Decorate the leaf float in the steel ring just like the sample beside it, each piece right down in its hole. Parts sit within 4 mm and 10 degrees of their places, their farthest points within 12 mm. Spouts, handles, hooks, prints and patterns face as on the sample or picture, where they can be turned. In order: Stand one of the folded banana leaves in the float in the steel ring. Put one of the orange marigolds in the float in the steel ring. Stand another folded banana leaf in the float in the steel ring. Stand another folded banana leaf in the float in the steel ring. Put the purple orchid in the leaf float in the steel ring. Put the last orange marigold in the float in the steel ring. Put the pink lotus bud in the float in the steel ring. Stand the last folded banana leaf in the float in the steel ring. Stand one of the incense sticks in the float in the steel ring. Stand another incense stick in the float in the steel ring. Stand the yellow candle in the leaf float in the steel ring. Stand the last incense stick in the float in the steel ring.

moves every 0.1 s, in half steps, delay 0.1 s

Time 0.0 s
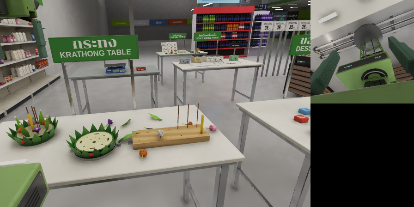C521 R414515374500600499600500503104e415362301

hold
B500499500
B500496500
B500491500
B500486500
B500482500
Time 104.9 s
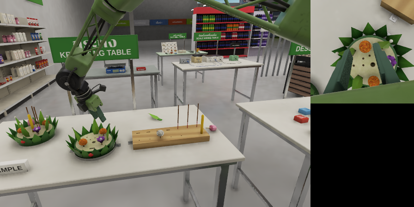C521 R439595439522592533580503440042e506461384

B500500461
R502502502 B500500447
B500500438
B500500433
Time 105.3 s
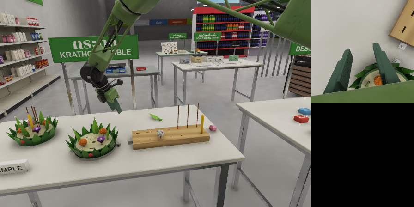C521 R461595471527592530570503429042e518461406

B500500432
B500500435
B500500444
B500500456
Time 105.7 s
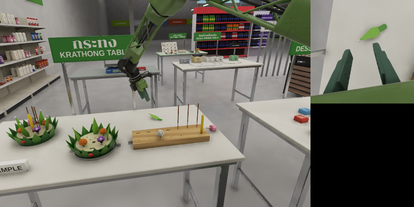C521 R496595507532592524555502417042e539461432

B500500470
B500500486
hold
hold
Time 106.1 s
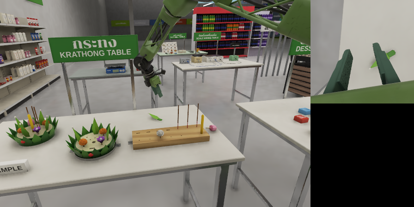C521 R507595516533592522550503414042e546461439

hold
hold
hold
hold
R523502487502498500500
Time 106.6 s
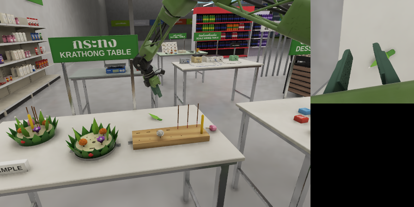C521 R507595516533592522550503414042e546461438

R551504475503494503500
R572506463505488507500
R581510457507484514505
R585512451505482522500
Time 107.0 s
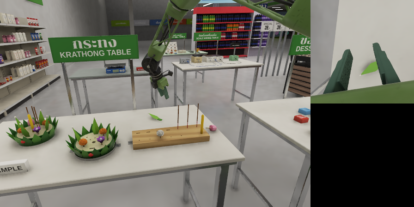C521 R521597508526592529557509418045e553448436

R585510450500482527500
R581514449495484530500
R575514449493486533500
R566512453488490534500
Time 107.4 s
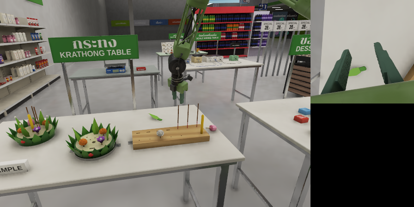C521 R538599497501596529563522426047e569435438

R559510458485494531500
R554512461483496531500
R554514459480498532500
R554514459478500534500
